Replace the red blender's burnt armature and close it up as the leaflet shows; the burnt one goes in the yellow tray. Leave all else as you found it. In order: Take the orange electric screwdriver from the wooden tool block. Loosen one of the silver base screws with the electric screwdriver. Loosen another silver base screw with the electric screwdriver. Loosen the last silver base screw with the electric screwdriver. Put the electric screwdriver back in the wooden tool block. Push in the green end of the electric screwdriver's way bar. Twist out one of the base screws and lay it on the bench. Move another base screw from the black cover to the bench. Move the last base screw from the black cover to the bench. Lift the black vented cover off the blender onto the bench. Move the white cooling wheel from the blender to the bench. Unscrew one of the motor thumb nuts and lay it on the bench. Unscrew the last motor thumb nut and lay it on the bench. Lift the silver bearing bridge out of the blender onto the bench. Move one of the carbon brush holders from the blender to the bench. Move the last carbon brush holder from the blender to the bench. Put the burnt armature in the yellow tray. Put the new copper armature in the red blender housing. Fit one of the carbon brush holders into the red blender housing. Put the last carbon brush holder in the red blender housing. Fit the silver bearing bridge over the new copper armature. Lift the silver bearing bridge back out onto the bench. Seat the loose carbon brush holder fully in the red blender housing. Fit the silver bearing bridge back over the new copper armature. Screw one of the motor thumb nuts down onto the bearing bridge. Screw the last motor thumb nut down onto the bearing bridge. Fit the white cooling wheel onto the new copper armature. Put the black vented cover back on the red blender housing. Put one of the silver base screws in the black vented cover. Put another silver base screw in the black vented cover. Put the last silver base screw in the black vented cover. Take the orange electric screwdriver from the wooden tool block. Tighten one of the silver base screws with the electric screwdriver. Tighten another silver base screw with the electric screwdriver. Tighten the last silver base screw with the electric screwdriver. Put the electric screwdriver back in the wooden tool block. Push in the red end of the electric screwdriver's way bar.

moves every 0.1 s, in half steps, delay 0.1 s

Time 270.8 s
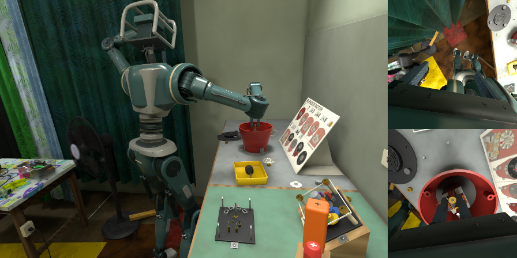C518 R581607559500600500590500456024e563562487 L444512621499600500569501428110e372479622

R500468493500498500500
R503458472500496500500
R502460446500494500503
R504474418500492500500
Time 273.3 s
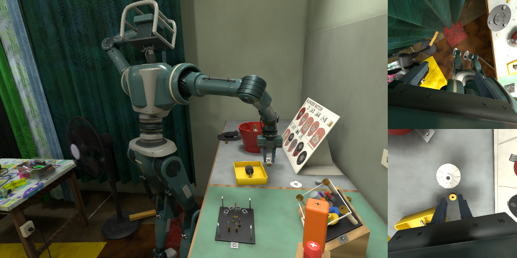C518 R583635499500600500598500479027e549536447 L444512621499600500569501428110e372479622

R500522500
R500510500
R500504500
hold
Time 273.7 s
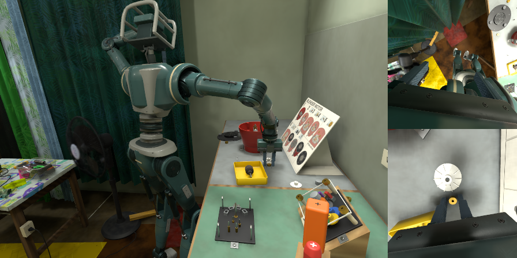C518 R583639499500600500598500479027e549539448 L444512621499600500569501428110e372479622

R500500500500500500486
hold
hold
hold
hold
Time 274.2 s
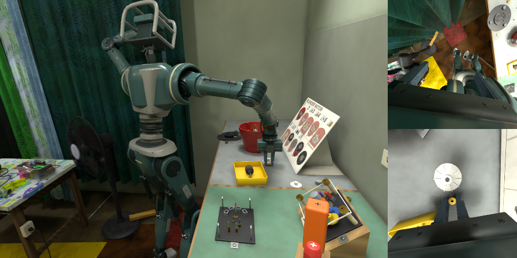C518 R583639499500600500598500479017e549539448 L444512621499600500569501428110e372479622

hold
R500476500
R499450503
R499426510
R498412516
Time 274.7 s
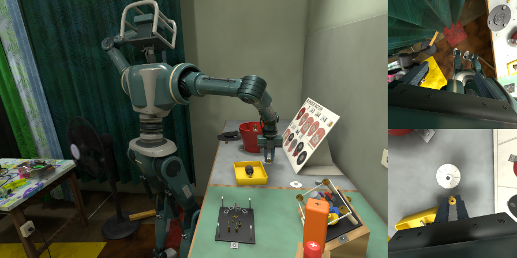C518 R583632499500600500598500479017e549536447 L444512621499600500569501428110e373479622

R499406527
R495410539
R494418557
R493430569
